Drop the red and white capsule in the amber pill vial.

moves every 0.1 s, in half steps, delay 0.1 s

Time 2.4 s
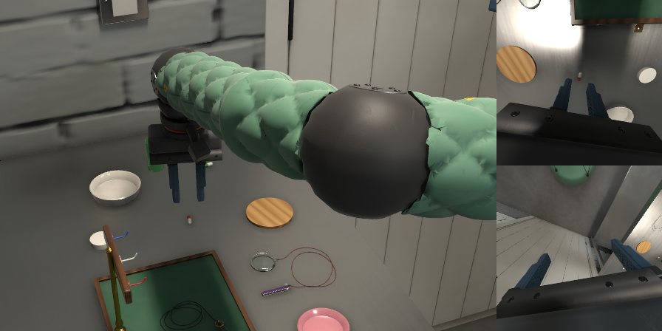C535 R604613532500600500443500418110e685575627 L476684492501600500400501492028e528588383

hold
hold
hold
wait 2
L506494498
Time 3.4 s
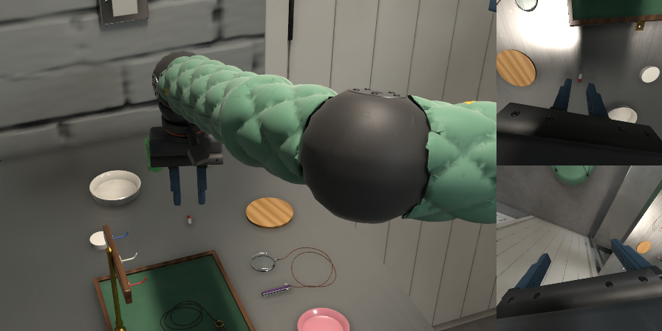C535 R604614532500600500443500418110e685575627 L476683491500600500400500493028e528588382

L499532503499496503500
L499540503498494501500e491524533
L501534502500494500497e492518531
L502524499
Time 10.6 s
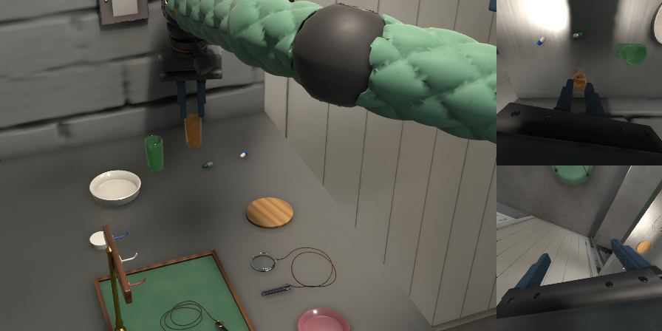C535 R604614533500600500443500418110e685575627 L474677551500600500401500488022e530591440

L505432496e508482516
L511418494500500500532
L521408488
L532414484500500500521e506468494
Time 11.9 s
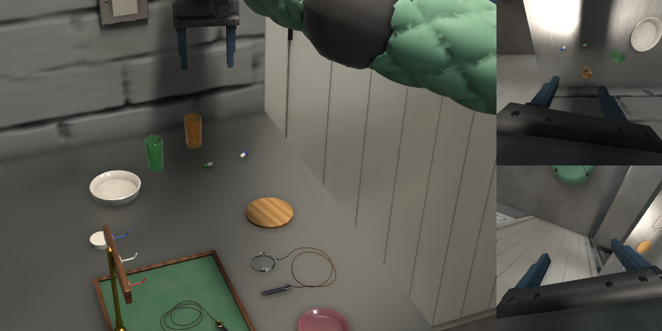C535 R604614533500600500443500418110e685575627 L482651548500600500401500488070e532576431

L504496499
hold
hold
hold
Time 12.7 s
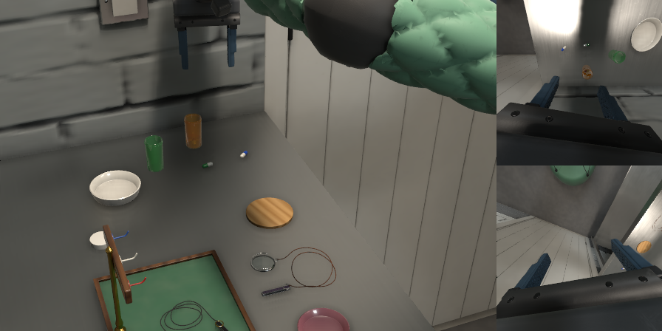C535 R604614533500600500443500418110e685575627 L482651548500600500401500488070e532576431

hold
hold
hold
hold
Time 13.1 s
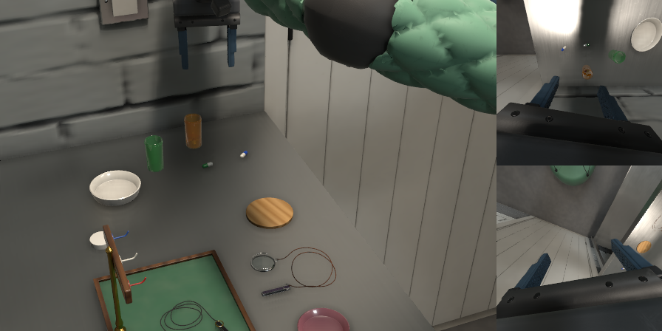C535 R604614533500600500443500418110e685575627 L482651548500600500401500488070e532576431

done
